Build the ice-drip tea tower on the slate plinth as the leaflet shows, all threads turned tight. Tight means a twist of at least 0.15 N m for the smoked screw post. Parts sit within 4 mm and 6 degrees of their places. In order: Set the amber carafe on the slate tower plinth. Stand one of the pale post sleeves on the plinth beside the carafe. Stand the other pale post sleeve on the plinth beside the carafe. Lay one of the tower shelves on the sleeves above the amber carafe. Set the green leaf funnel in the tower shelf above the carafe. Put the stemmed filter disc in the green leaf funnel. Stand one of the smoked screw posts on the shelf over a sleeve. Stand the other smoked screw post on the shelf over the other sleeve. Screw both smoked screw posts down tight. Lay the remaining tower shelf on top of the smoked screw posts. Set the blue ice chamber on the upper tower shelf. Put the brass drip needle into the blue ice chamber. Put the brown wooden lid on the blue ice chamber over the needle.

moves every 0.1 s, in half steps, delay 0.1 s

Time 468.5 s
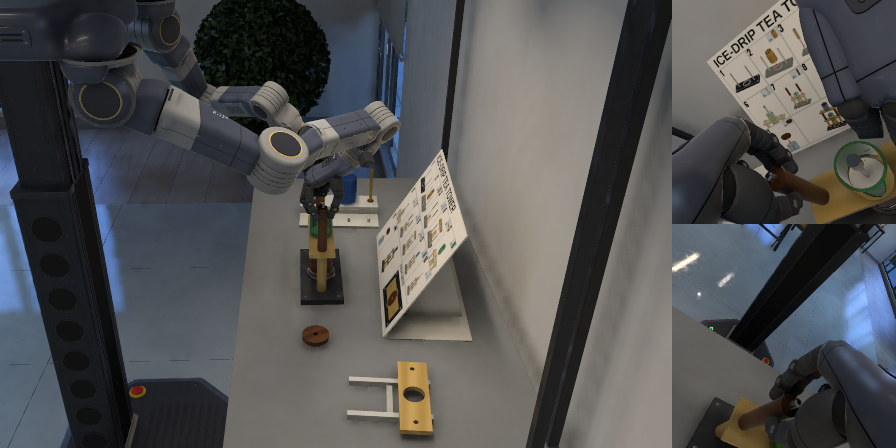C530 R498675571500600500400500502016t515531625i524560626m506564626r490540566l479539559e477619517 L496676606500600500401500484016t515468625i524437626m507437626r490460566l479461560e421648660

Rt504530487i497482493m499484493 Lt502479491i498515495m499511495r500500497
R498498499500504500500t503529487r500500497l501500497 L498500499501502498500l501500497
R498498499501540498500t503529487i497482493r500500497 L498498499501524498500t502479492i498514495m500511495r500500497l501499497
R498500499501580498500m500485493l501501498e480532432 L497498500500550500500t503478492m500511496r500500497e489466549
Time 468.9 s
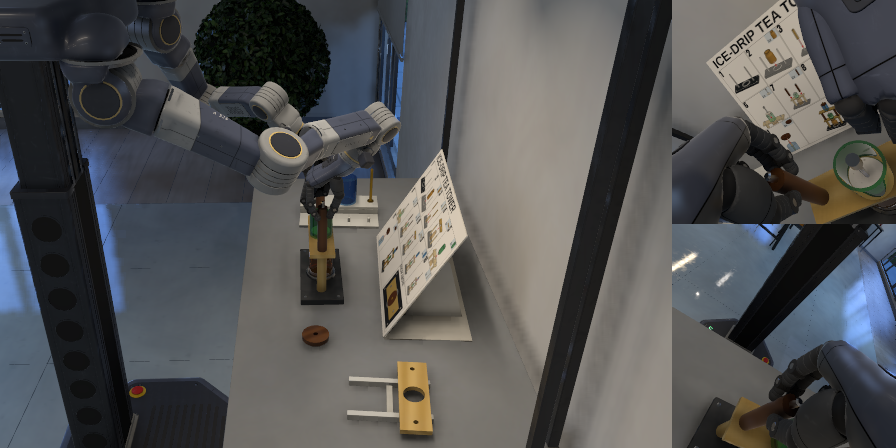C530 R498675571500600500401500515011t515534624i525558625m505562625r490540562l479539556e476621514 L496676606500600500400500492013t515467624i524440625m506438625r490460563l479461557e421647662

R497500500501600498500i496484494m500484493r500500497l500500498 L497498500500564500500t502477492l500500498
R497500500500604500500t504527489i496488495m500484493l500500498 L498498499500566500500t501474490i497515495m500512495r500500497l500500498
R499500502501604498500t506525490i496490496r500501497l500500498e442556423 L498498499499566502500t500472488i497517494m500513494l500500498
R502500501501604498500t507523491i497491496m500486494r500501497l500501498 L497500497499566502500t499470487m500513494r500500497l500499498
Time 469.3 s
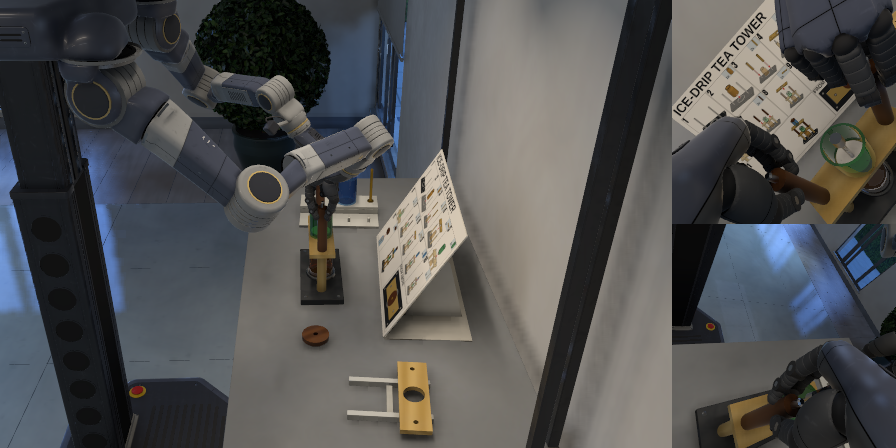C530 R497675570500600499438500579010t511534623i525554625m506564625r490540559l479540554e467632496 L496676606500600501408499540012t519466624i525440626m506439625r490460560l479460554e420636674

R502500501501606498500t508522492i497493497m499487495l500501498 L497500497497566500500t497472488r500499497l500499498
R504500501500606497500t509520493r500501498 L497500497497566500500t496474489i496515494m500512495
R504498501500606497500t511519493i498495498m498484493l500501499 L497500497500566500500t494476490m500511495l500499498
R507498501500606497500t512518494i498497499m499483493r500501499l500501499 L498498499500566500500t493478491i496511495m500511495r499499499
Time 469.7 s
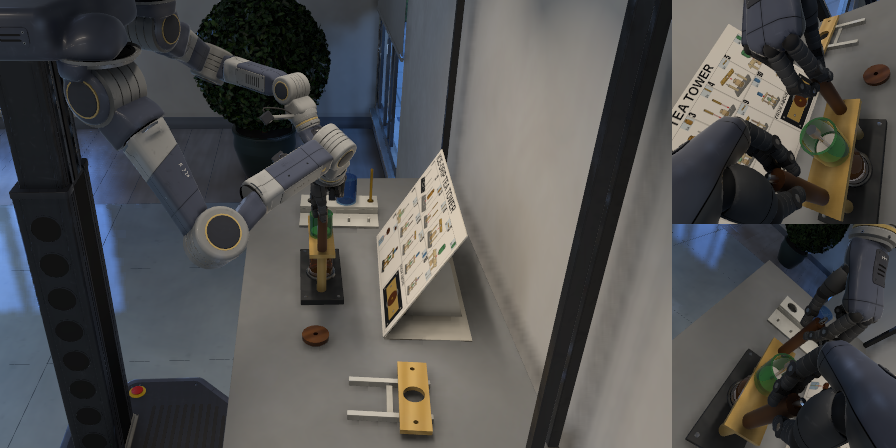C530 R496675571499600500512501599006t515536623i523550623m506566626r490542557l478541552e449645488 L496676606500600501438500579010t521465624i525442625m506439625r491459557l479459552e425624681

R510498498500606497500t505518493i499498500m499480492r500501499 L500498500499566502500t491480492i496511496m500510495l500499499
R511498494498608496500t499514495i499495498m499481492e447540531 L500498500499566502500r499498499
R511498491497608497500 L502498501500566500500t490481492m500511495
R511498488497602497500t498515494m498485494r499501500 L503498500501564498500t489481492
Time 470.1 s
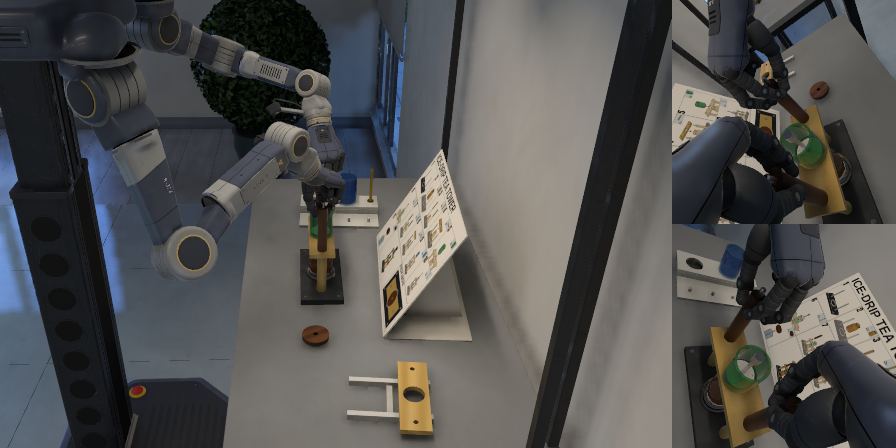C530 R496675573499600501578501562003t519539623i523550623m508564626r490542556l478542551e438654495 L495676606500600499483500599008t522463623i524442625m505439625r490457556l478458551e434621679

R509498487497568497500t499514495i499496499m497486495 L503498500501542498500t487483493
R507498482497528497500t499512495i499497499m497487495
Rt499511496i499498499
Rt499509496i500499499m499488495 L507496501t486484493i499508497m501512495
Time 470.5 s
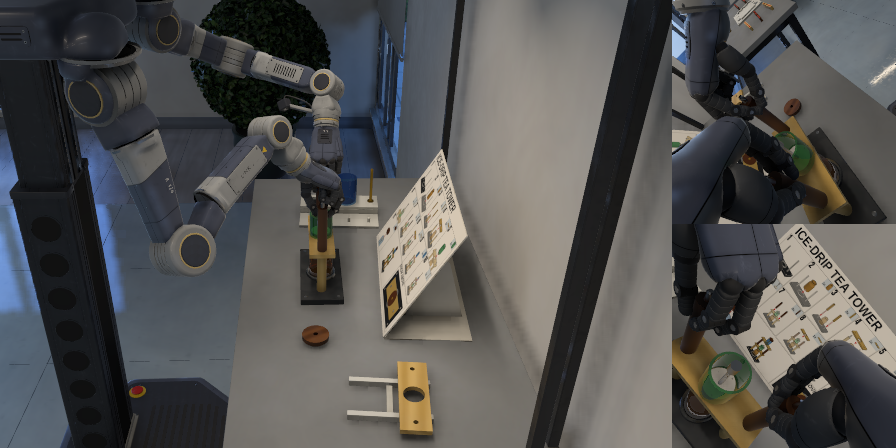C530 R497675573500600501593500537004t519538623i523550623m507565627r489543556l478542551e437656499 L495676606500600499502501600006t522463623i523444625m506439625r490457556l478458551e438621677

Rt499507498i500499500m499490497 Lt492487495i499506498m500509496
R506498484t499503499m500496499 Lt495495498i500502499m500504498
Rt500499500i500501500m500501500 Lt500501500i500499500m499500500
R506496484t499498500i500502500m500502500 L507494501t499502500i500498500m500498500
R508494485t499497500i500503500m500502499 L506492500t499503500i500497500m500497500e506490502
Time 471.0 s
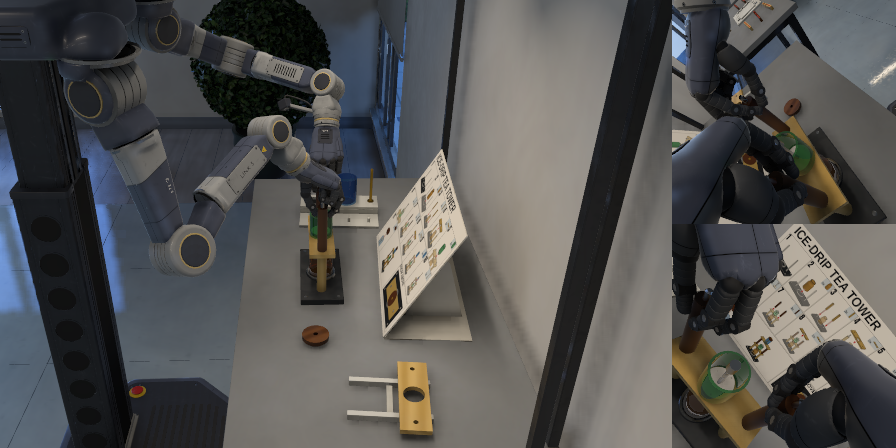C530 R496675572499600501593500537008t519537623i523551624m507568627r489543556l478542551e437656499 L496676606500600499502501600010t524465624i524442625m505437625r490457556l478458551e438620677

R506480487t499496500i500504500m500503499 L503480500t498504500i499497500m500496500
R508462485t498488501i500517501m500509498r500500503l500500502 L501466498t495512501i500487500m500489500r500501502l500501501
R510448482t498480501i500524500m499516498r500498506l500499503 L500450497t492523500i501478499m500482500r500502506l501502505
R508448478498502499500t497470501i499534498m499521499r500499504l501498506 L499442502t493529500i499470498m500476500r500501505l500501504
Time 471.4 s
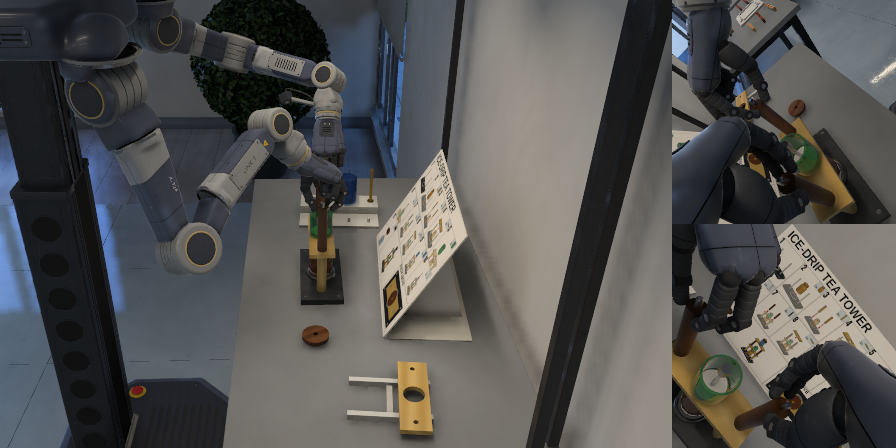C530 R498668570500600500593500536031t517526624i524567625m507577626r490542559l478541553e441654499 L497669606500600500501500600034t520476624i524429625m506427625r490458558l478459552e439617679

R516476458500506500500i498528499r501497504l501499504e507490482 L502446523502484501500t496521500i499480500m501483500r500501503l500501503e489472519
R531512431499510502500t499486500i499514500m500507500r500499504 L508458549500466500500i499491500r500502503l501502503e467474529
R542540415499512502500i500501501r500498503l500500502 L514486576500452500500r500502504l501502503
R546554408500512500500t500499500r500500502 L520514592500442500500t499500500
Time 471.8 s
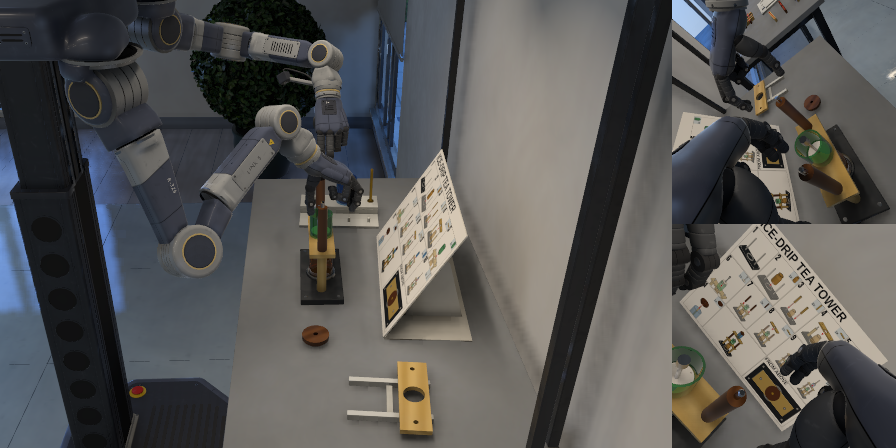C530 R505669557499600500596501529073t516503625i523592625m506591625r490540564l478540557e437654494 L499661616500600500479500598073t516497624i523409625m506410625r490461563l479462557e432612684

R547556403498512499500m500499500r500500502 L524534598500438500500
R547556403498514499500l500500501 L524542598500438500500r500499501l500499501e438516513
R547558403500514500500 L522546596500438500500r500499501e447510509
R547558403500514500500 L522546596500438500500r500499501l500499501
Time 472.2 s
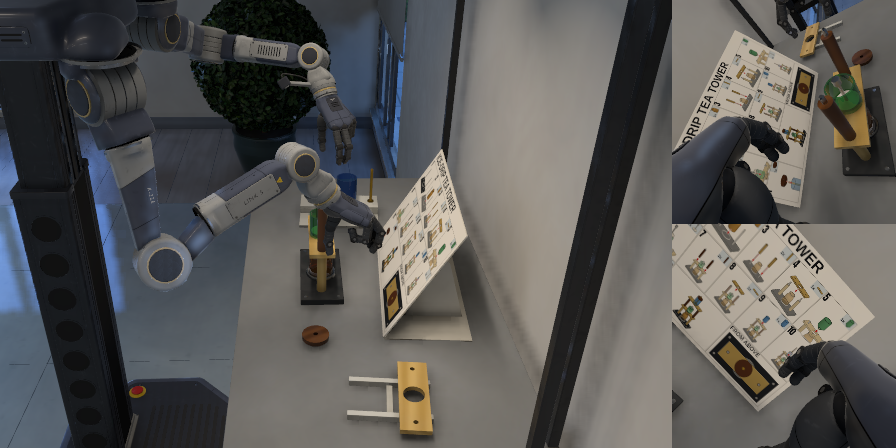C530 R516682536499600500598501520073t515503625i524590625m506590625r490540566l478540559e427657492 L504670638500600499436500577072t515497624i523410625m507410625r490460565l478461559e418616687

R547556403498514499500l501499501 L523546595501438498500
R549556405500514497500e501492480 L523548595503438500500
R549558405500514497500e511488475 L522550593502438501500
R547558403500514500500 L520554589501438498500
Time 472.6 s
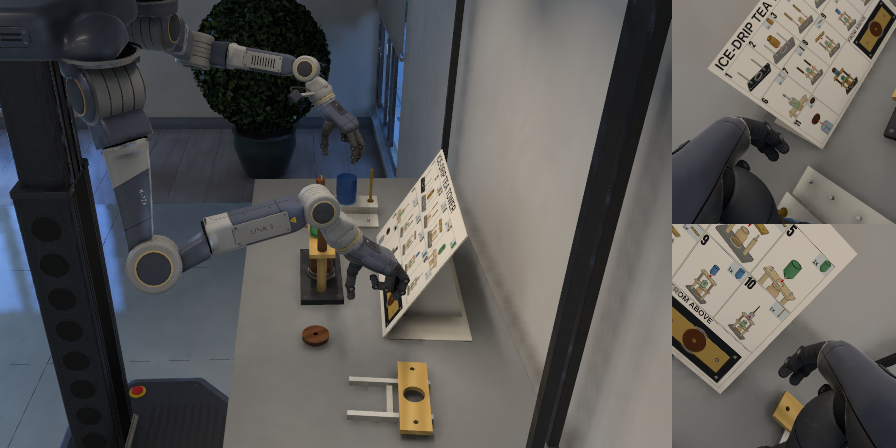C530 R527695515500600500600500509073t515503625i524590625m506590625r490540566l479539559e427655488 L510681660499600499408499539072t515497624i523410625m507410625r490460566l478461559e411620687

R546556405500514500500 L518556577501442498500
R546554408498514499500 L514558560501450498500e506524487
R544552413500512497500 L508556539503462500500
R540550421500510497500 L506550521503474500500
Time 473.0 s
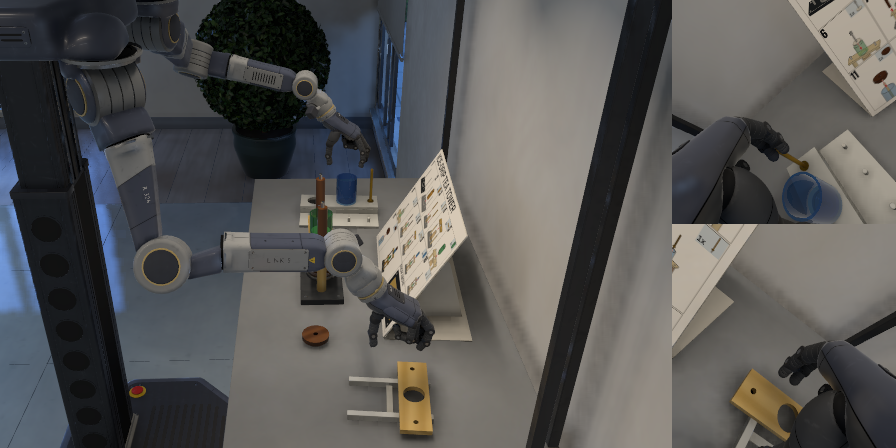C530 R537707494499600500600501499073t515503625i524590625m506590625r490540566l479539559e434651484 L513694674500600499400500501072t515497624i523410625m507410625r490460566l478461559e411626684

R531544440498508499500 L502530507501486498500
R520538459500506500500
R510522479501504498500 L497498500
R502506494
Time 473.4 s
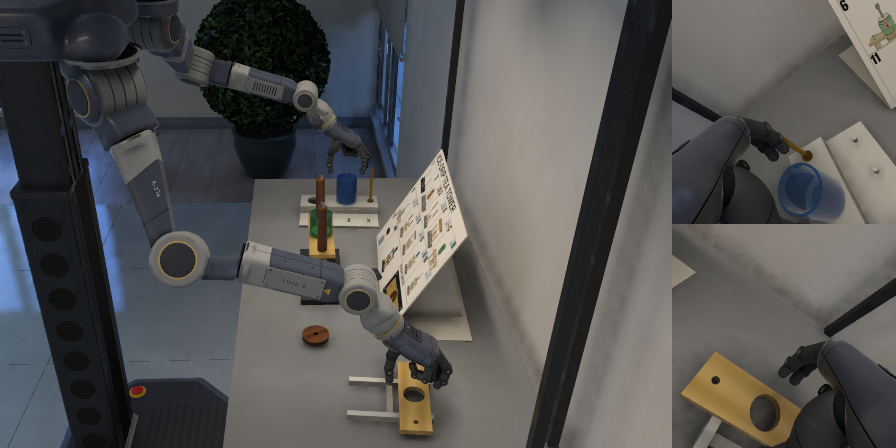C530 R543716484499600500600501494073t515503625i524590625m506590625r490540566l479539559e440648483 L513698675500600500400500495072t515497624i523410625m507410625r490460566l478461559e411628682

R497498500498500499500
hold
hold
R499516502
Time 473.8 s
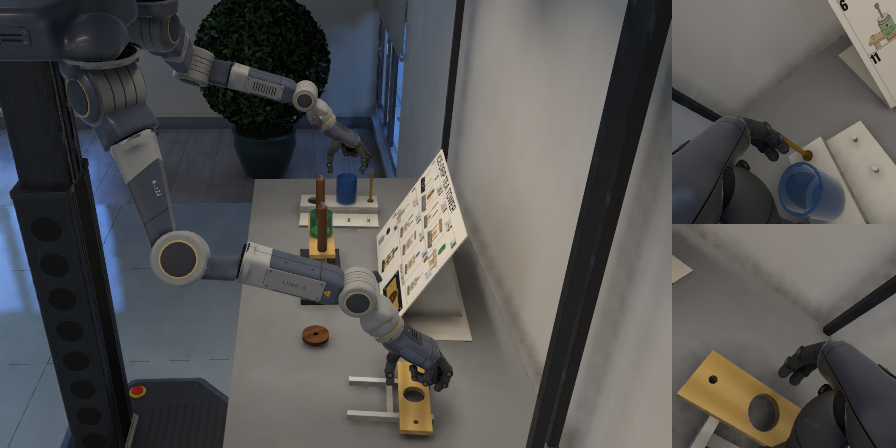C530 R542716484500600500600500494073t515503625i524590625m506590625r490540566l479539559e440648483 L513698675500600500400500495072t515497624i523410625m507410625r490460566l478461559e411628682

R500534503
R500538503
R500530500
R498516499
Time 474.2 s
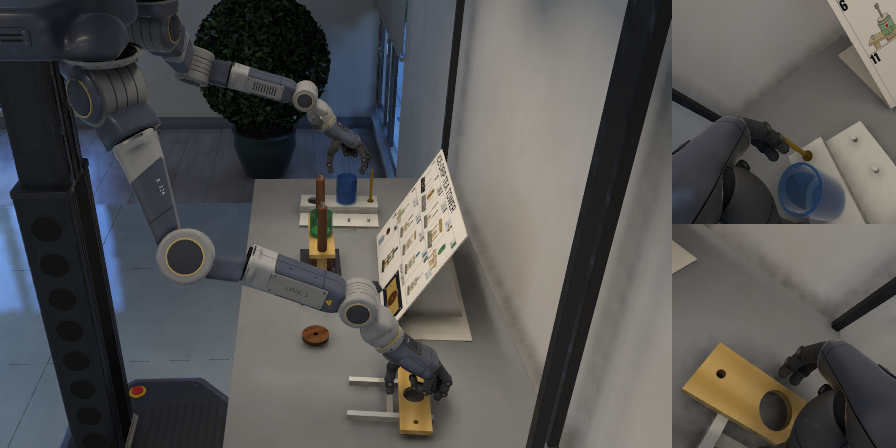C530 R543723485500600500600500494073t515503625i524590625m506590625r490540566l479539559e442648484 L513698675500600500400500495072t515497624i523410625m507410625r490460566l478461559e411628682

R497504500
hold
hold
Rt500503500i500496500m500496500
Rt500511500i500488500m500488500
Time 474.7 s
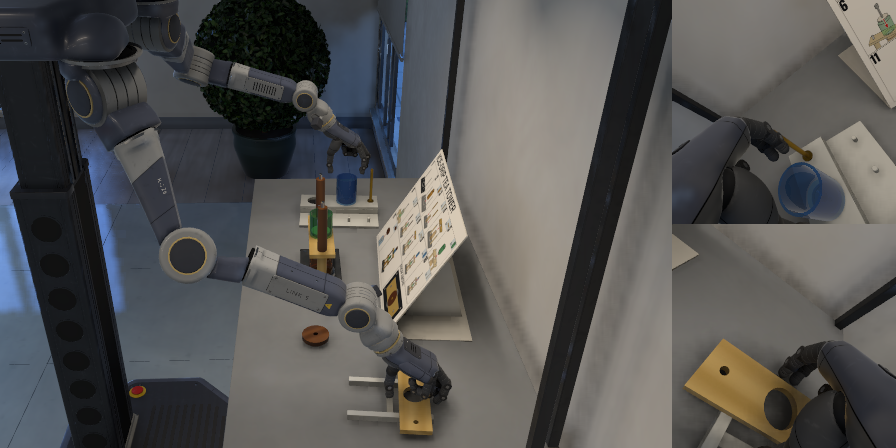C530 R543724485500600500600500494072t515503625i524590625m506590625r490540566l479539559e443648485 L513698675500600500400500495072t515497624i523410625m507410625r490460566l478461559e411628682

R498498499t500511500i500488500m500488500
Rt500511500i500494500m500494500
Rt500499500
Rt500510499i499495500m500495499r500500499l500500499
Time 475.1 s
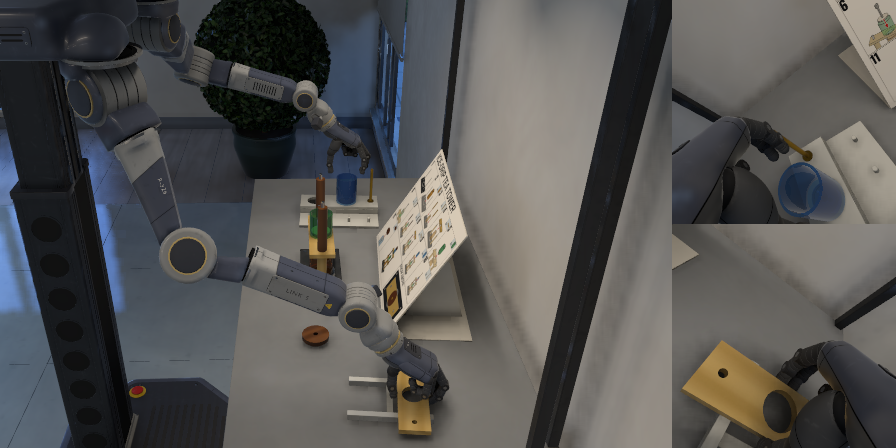C530 R543724485500600500600500494055t515510625i524581625m506581625r490540566l479539559e443648485 L513698675500600500400500495072t515497624i523410625m507410625r490460566l478461559e411628682

Rt501522497i499488499m500488497r500500497l500500497
Rt502532494i499484498m500484496l501500497
R497496500r500500497
R496480502t502533493i499482497m499483496r500500497l501501498
R495460506l501500498e489498488
